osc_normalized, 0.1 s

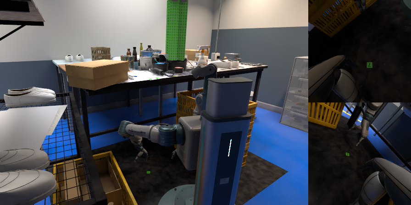R 422 -18 155, 1 1 -100, 71 70 1, 93, tips 15 -10 122, 24 103 119, 6 105 123, -8 32 78, -18 32 70. L 527 272 117, -15 32 -93, -39 85 36, 65, tips 15 10 122, 16 -103 119, 7 -36 87, -8 -32 78, -18 -32 70. Camera -800 504 1083, 92 -23 -32, -24 -97 1

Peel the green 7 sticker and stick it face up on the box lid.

[0.000, 0.000, -0.076, 0.000, 0.000, 0.000, -1.00, 0.000, 0.000, 0.000, 0.000, 0.000, 0.000, 0.000, 0.000, 0.000, 0.000, 0.000, 0.000, 0.000, 0.000, 0.000, 0.000, 0.000, -0.075, 0.000, 0.000, 0.000, -0.40, 0.000, 0.000, 0.000, 0.000, 0.000, 0.000, 0.000, 0.000, 0.000, 0.000, 0.000, 0.000, 0.000, 0.000, 0.000]
